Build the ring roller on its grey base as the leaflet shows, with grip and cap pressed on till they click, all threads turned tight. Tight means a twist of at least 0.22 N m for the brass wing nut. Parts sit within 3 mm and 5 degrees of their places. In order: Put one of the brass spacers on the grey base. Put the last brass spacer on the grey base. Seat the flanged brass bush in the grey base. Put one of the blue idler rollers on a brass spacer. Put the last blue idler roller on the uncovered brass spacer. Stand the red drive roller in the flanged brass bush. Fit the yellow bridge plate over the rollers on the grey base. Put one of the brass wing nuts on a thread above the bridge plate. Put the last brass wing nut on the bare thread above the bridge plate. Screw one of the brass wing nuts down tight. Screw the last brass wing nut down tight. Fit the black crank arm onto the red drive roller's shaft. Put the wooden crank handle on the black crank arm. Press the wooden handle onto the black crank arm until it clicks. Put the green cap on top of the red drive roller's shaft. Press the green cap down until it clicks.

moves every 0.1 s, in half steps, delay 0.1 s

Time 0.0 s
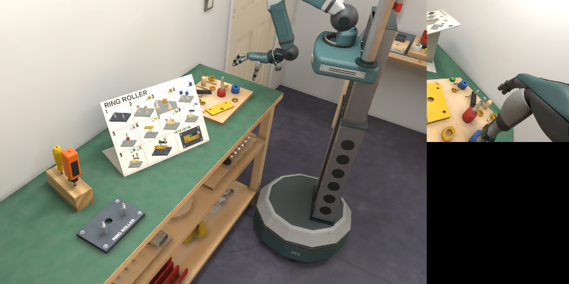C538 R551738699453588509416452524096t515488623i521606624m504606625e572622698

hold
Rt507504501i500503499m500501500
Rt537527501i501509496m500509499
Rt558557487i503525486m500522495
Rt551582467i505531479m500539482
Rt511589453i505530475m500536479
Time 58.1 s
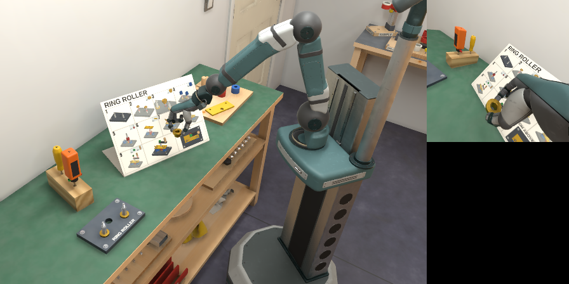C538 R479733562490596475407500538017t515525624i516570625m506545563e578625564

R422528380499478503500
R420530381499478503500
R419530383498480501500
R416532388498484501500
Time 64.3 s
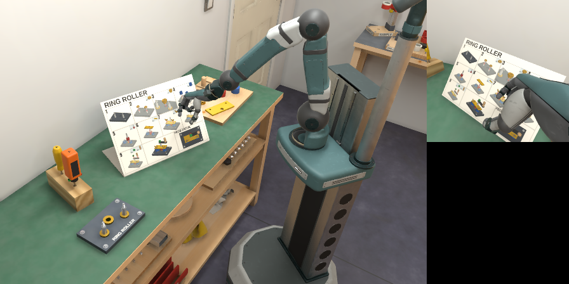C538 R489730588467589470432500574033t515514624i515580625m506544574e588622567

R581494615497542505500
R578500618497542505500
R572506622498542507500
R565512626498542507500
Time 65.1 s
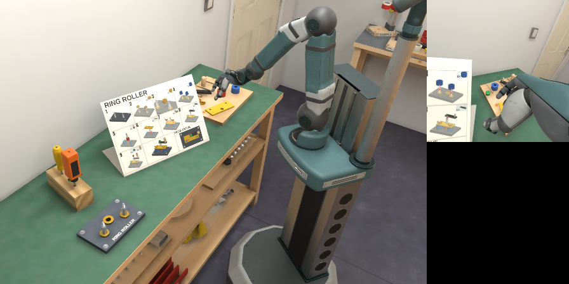C538 R517732637446584491485501599033t515514624i515580625m506544574e592622574

R550538629502532506500
R549542627502530506500
R548544625502528506500
R548548625502526506500
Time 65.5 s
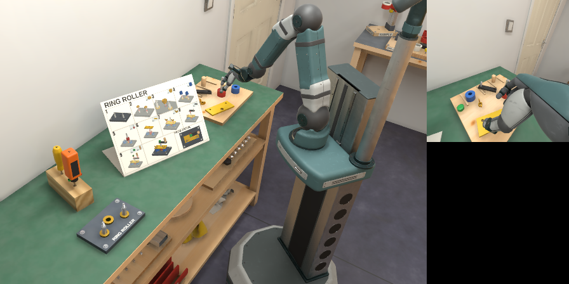C538 R526740664442581504508501600033t515514624i515580625m506544574e585627590

R548550623501524504500
R549552621503522503500
R551554620504522505500
R550552612504520505500
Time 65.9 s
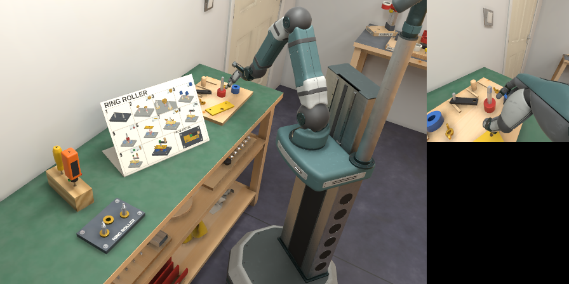C538 R535750690441579515525501597033t515514624i515580625m506544574e582637609

R549552602503518503500
R544546578503514503500
R530540549503510501500
R518528524
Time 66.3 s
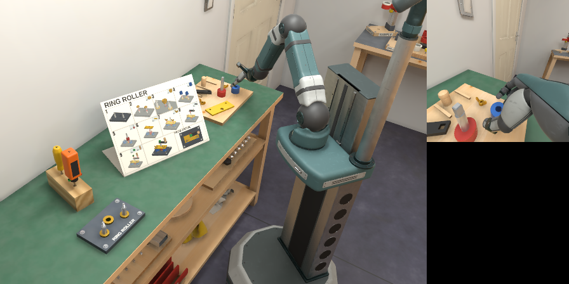C538 R544761711441577523537500593033t515514624i515580625m506544574e583650623

R509514508500502500500
hold
R503500501
hold
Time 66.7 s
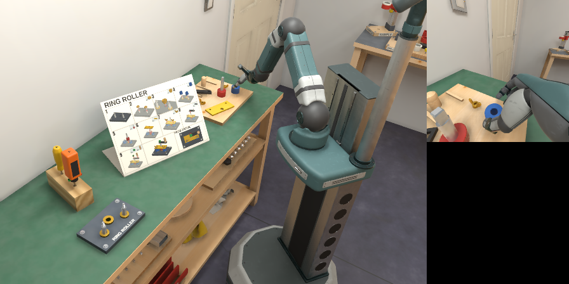C538 R546764714441577525539500592033t515514624i515580625m506544574e583653626

hold
R500512500
R499524498t500505500i500495500
R499530498
R500528500i500495500
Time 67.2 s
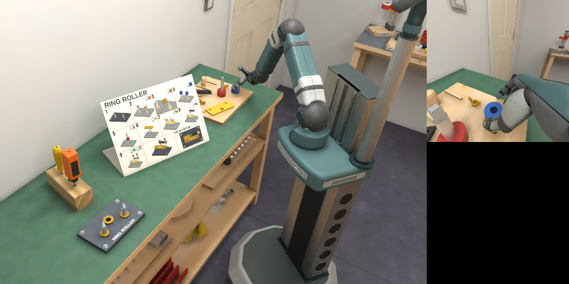C538 R546767714441577525539500592032t515515624i515579625m506544574e582655627

R502518499t500504500i500495500
hold
Rt500499500i500499500
Rt500506499i500494499
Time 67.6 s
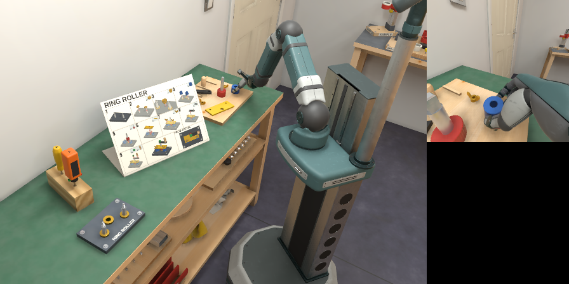C538 R546771714441577525539500592025t515518624i515574625m506544574e582657629

Rt501513498i502487498m500500497
Rt501519496i502482496
Rm500500497
Rt501519496i502482496m500500497
R497496499m500500497
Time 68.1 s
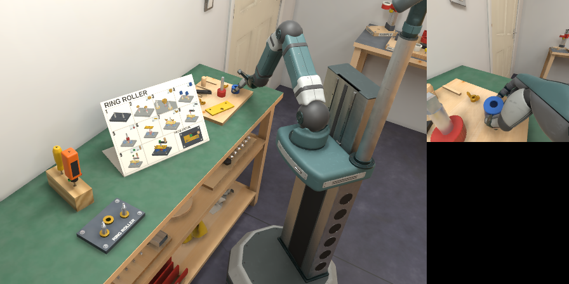C538 R546771714441577525539500592022t515520624i515572625m506544571e582657629

R496482495m500500497
R491464484500498500500t502518496m500500497
R476448459502494499500
R462436432500488500500t503518496m500500497
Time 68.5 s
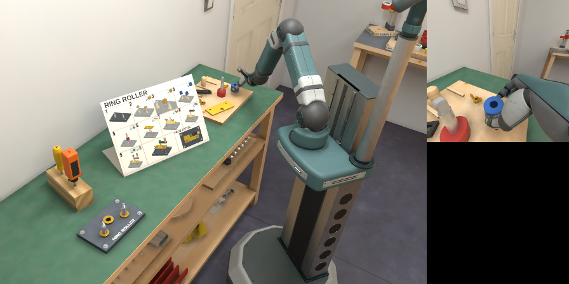C538 R544766711441577524538500593022t514520624i516572625m506544567e582654627

R451430413500486500500
R447430399500484500500
R449432392500482500500m500501498
R450432390500482500500
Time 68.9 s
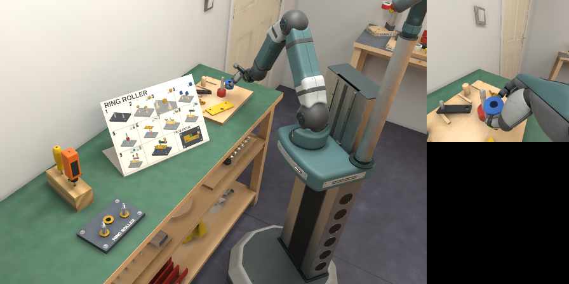C538 R535751692439577518527500596022t514520624i516572625m506544564e581641613

R450434388498480501500
R449436386498480501500
R446440385498478501500
R446444385500476500500
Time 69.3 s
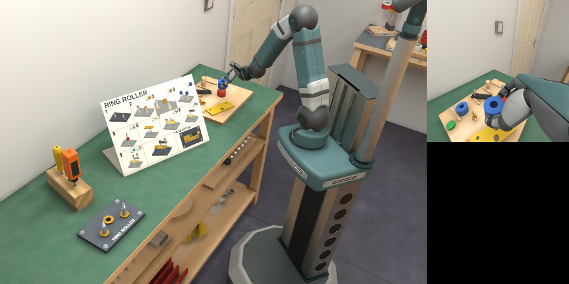C538 R525738668437577509513500599023t514520624i516572625m506545563e584629594

R445448381500474500500
R445452379498472501500t504518496
R444456377498470501500
R442460378498470501500
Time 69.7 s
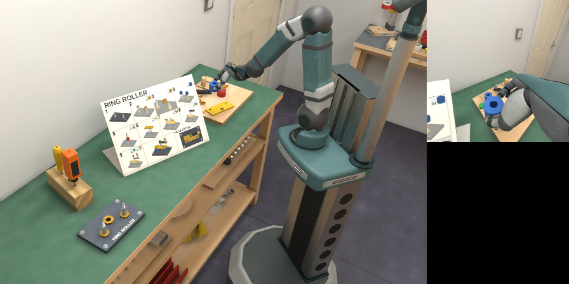C538 R514727643436577497494500600023t515520624i516572625m506545563e591623576

R438468377498468501500
R431476377498466501500
R427486376498464501500
R426494379500464500500
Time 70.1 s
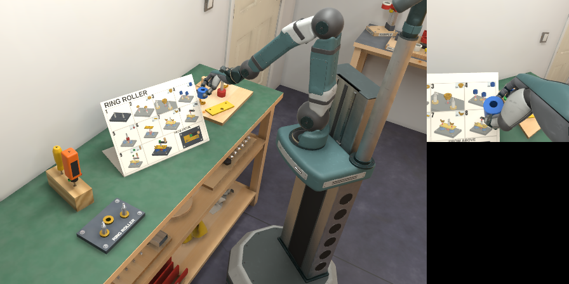C538 R502721617439577481471500596023t516520624i516572625m506545563e597621567

R424500379498466501500
R421506378499466503500
R421512378499466503500
R425516377498468501500
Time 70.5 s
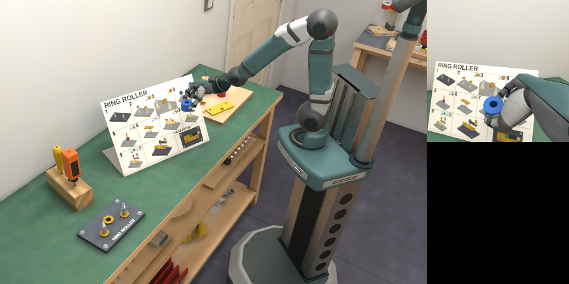C538 R486722592445577467448500585023t516520624i516572625m506545563e592622566

R427518376498470501500
R429520376498470501500
R431522375498472501500
R433524376498472501500
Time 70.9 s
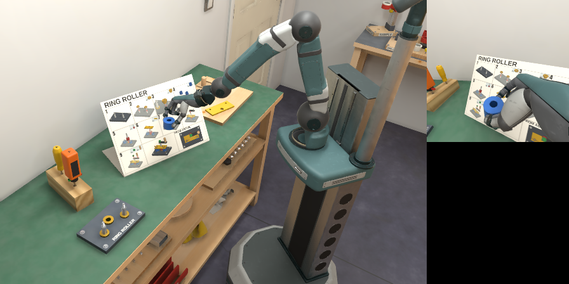C538 R471727567454577456431500572023t516520624i516572625m506545563e580624565

R435526376499474503500
R436528378499476503500
R435530376498476501500
R436532378500478500500
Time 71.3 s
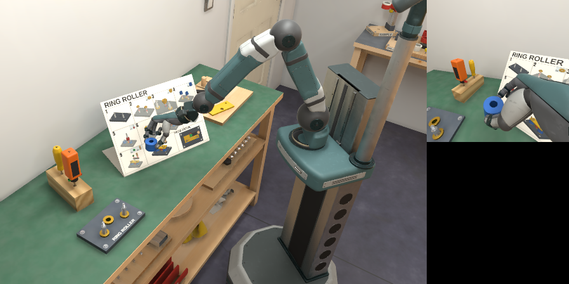C538 R457733541463577448419500558023t516520624i516572625m506545563e565630560

R436534380498480501500
R437534382498482501500
R437536382499482503500
R436538380499482503500
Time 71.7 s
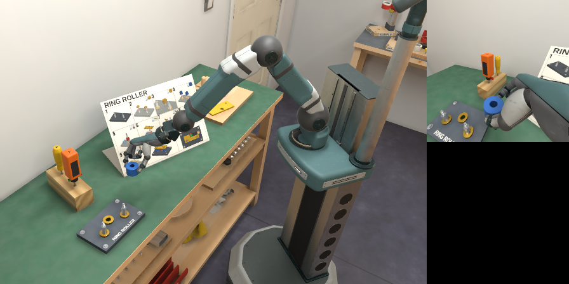C538 R444740516471577443411500546023t516520624i516572625m506545563e550640551

R441538380500484500500
R445536381498484501500
R455534386499486503500
R464534400499488503500
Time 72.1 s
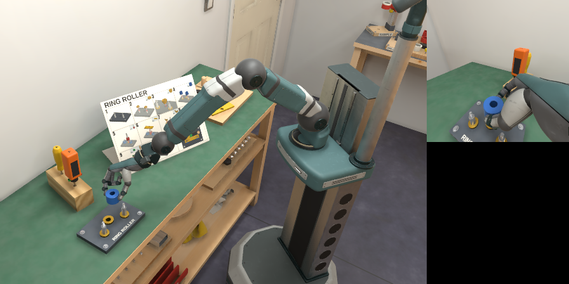C538 R432749490478577440406500535023t516520624i516572625m506545563e538655540

R476532430498492501500
R487528458498496501500
R494514481
hold
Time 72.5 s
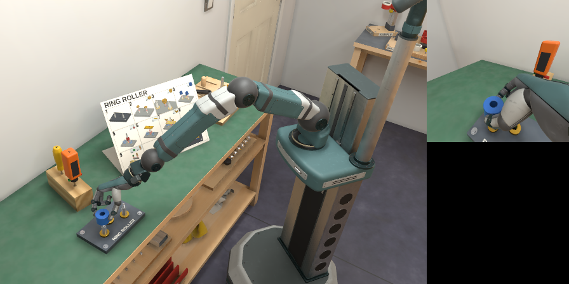C538 R427756477481577439404500530023t516520624i516572625m506545563e533667532

hold
hold
R501504502
R501512502
R501518502
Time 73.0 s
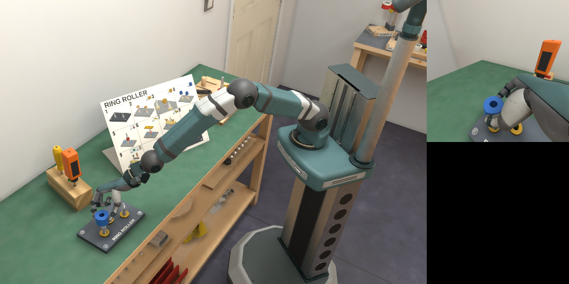C538 R427756477481577439404500530023t516520624i516572625m506545563e533669532

R500520500
R502518499
R502512499
R501508502
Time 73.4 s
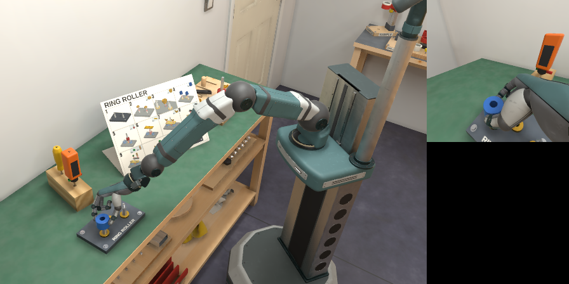C538 R427760477481577438404500530023t516520624i516572625m506545563e532671532

R501510502
R500516500
R500520500
R500522500
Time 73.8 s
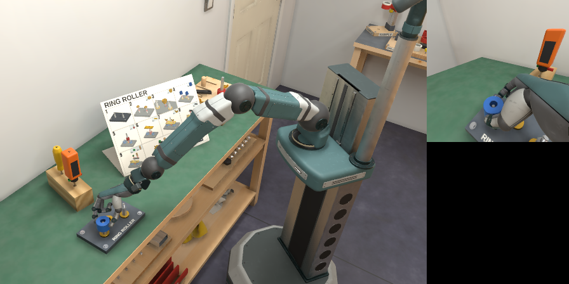C538 R427764477481577439404500530023t516520624i516572625m506545563e531673531

R501522502
R503520501
R500514500
R500506500
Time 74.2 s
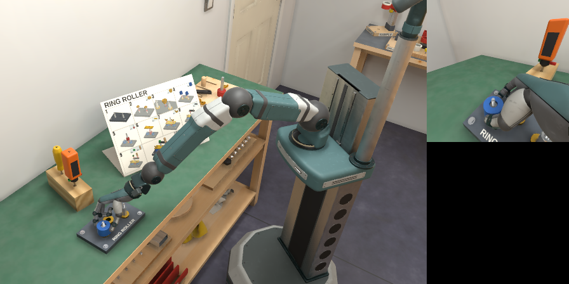C538 R427769477481577439404500530023t516520624i516572625m506545563e530676531

hold
hold
Rt501514498i501486497
Rt500505499i500495499
Rt500499500i500501500
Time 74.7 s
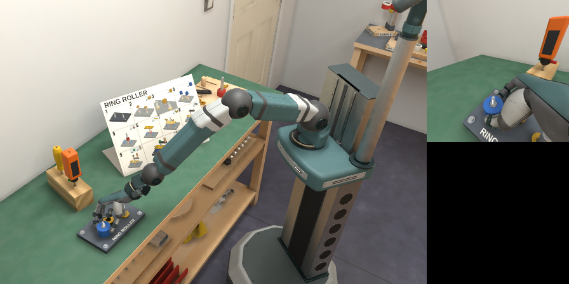C538 R427769477481576438404500530023t516520624i516572625m506545563e529677531

R500502500t500497500i500503500
Rt500495500i500505500
hold
Rt500498500i500503500m500499502
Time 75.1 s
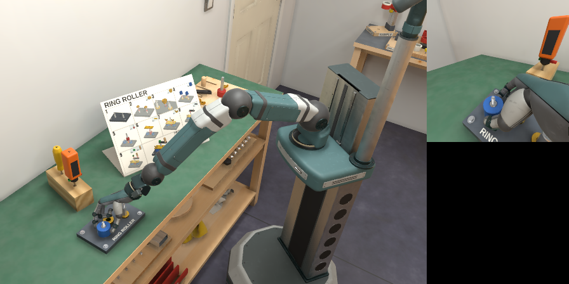C538 R427770477481577438404500530028t516517624i515575625m506545563e529677531

Rm500499506
Rt499500500m500498507
Rm500499507
R501496502t499499500i500502500m500500505
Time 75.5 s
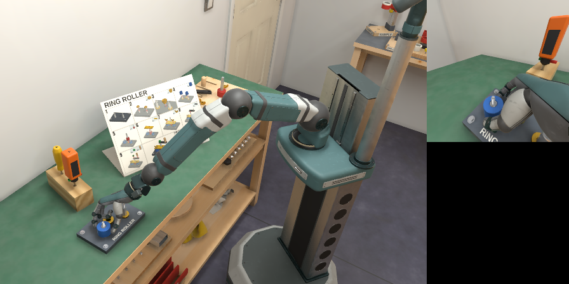C538 R427770477481577438404500530031t516515624i515578625m506543568e529677531

R504484507t500499500m500501504
R507468517500502500500
R516454545500504500500
R530448574500508500500
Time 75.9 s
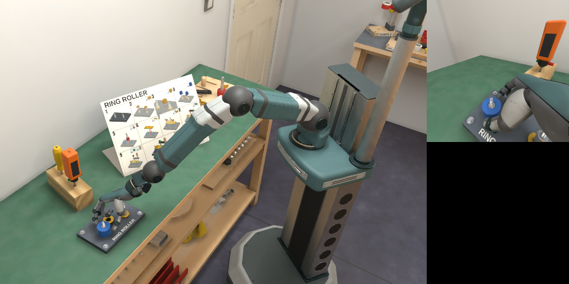C538 R428766478481576439405500530032t515514624i515580625m506543574e530674532

R542446594500510500500
R550446604502512499500
R555446606501514497500
R557446606499514498500
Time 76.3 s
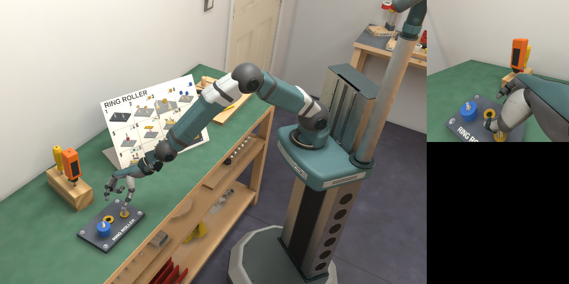C538 R436755498475577441407499537033t515514624i515580625m506544574e537656541

R559446605500514500500
R561448606502516499500
R560450609501518497500
R559452611499518498500
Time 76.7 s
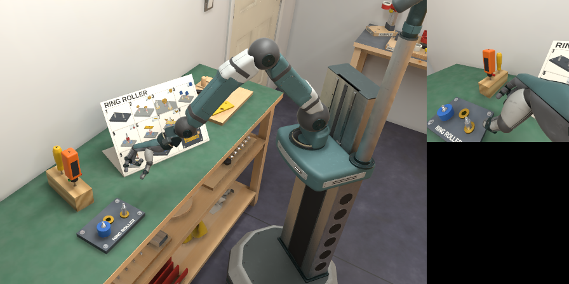C538 R449743520469576443412499548033t515514624i515580625m506544574e550640551

R557454612500520500500
R557456614502520499500
R556458616501522497500
R556462616499524498500
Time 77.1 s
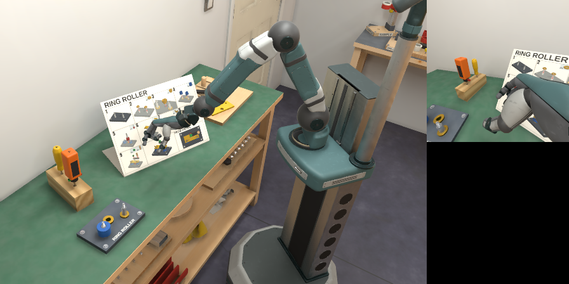C538 R461733544461576449420499560033t515514624i515580625m506544574e565630560

R556466616500526500500
R557470618502526499500
R559472620501528497500
R561478619501528497500
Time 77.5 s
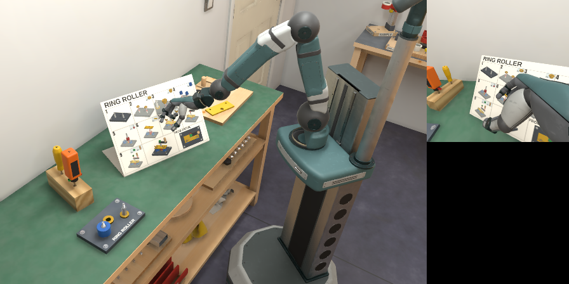C538 R473725569452576456433500574033t515514624i515580625m506544574e580624565

R566484620502530499500
R567490619500532500500
R572498620500532500500
R576504619502532499500
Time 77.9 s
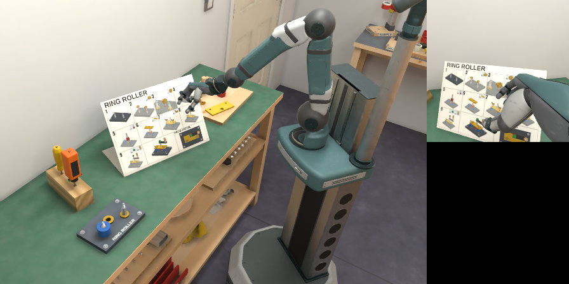C538 R486721594444576468450500587033t515514624i515580625m506544574e592622566

R577512616501532497500
R576518614499534498500
R576526612500534500500
R576534612502532499500
